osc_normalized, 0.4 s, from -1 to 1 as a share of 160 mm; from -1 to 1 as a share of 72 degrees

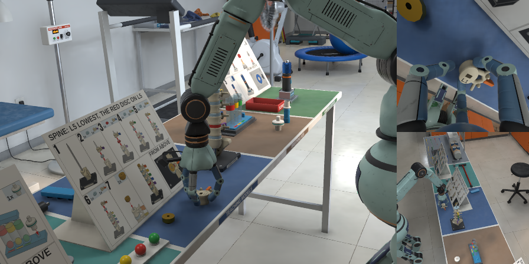R 428 222 23, 0 0 -100, 17 -99 0, 39, tips 0 -24 145, 28 13 146, -26 11 146. Base. Camera -124 1202 590, 46 -83 -32, -88 -47 -5

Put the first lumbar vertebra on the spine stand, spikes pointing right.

[0.006, 0.001, 0.012, 0.000, 0.000, 0.000, 0.68, 0.000, 0.000, 0.000, 0.000, 0.000, 0.000, 0.000, 0.000, 0.000, 0.000, 0.000, 0.000]
